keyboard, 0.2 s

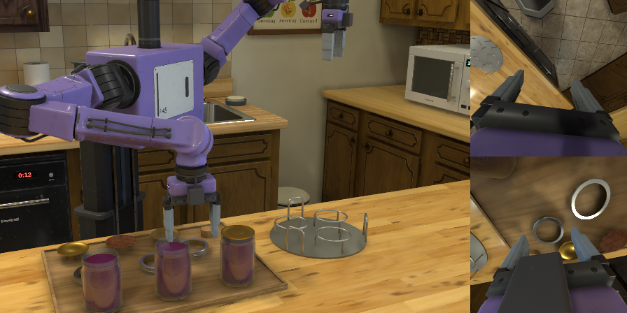R -86 497 1113, 0 100 0, -95 0 -30, 88. L 277 170 1605, 0 100 0, 45 0 89, 94. Camera 1471, 0 28 96, 100 -1 0

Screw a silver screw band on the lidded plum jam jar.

R> f9
